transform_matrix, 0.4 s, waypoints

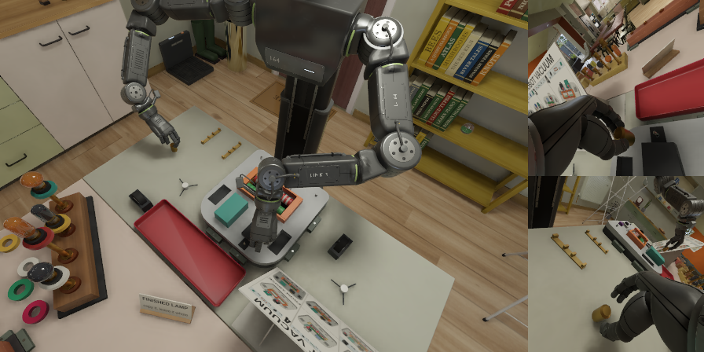R 377 -352 53, 0 0 -100, 11 99 0, 40, tips 12 13 104, 20 66 105, 5 66 105, -8 34 56, -18 33 50. L 585 133 124, 0 0 -100, -94 -33 0, 15, tips 13 -24 104, 20 -51 105, 6 -52 105, -9 -36 47, -18 -35 43. Base. Camera 833 251 813, -52 -24 -82, -47 88 4
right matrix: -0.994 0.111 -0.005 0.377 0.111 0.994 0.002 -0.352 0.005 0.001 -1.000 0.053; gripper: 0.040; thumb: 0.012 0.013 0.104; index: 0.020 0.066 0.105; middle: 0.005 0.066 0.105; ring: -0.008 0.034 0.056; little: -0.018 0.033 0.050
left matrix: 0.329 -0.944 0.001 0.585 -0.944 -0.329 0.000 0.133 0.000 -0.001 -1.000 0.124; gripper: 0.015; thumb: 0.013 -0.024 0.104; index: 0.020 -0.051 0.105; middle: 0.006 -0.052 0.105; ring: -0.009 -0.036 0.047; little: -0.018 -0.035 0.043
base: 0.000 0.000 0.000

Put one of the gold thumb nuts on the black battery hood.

right matrix: -0.994 0.111 -0.004 0.377 0.111 0.994 0.001 -0.352 0.004 0.001 -1.000 0.053; gripper: 0.039; thumb: 0.013 0.013 0.105; middle: 0.005 0.065 0.105; ring: -0.009 0.034 0.055
left matrix: 0.323 -0.946 0.000 0.590 -0.946 -0.323 -0.002 0.094 0.002 0.001 -1.000 0.108; gripper: 0.001; thumb: 0.015 -0.038 0.100; index: 0.019 -0.047 0.104; middle: 0.005 -0.046 0.102; little: -0.018 -0.034 0.044
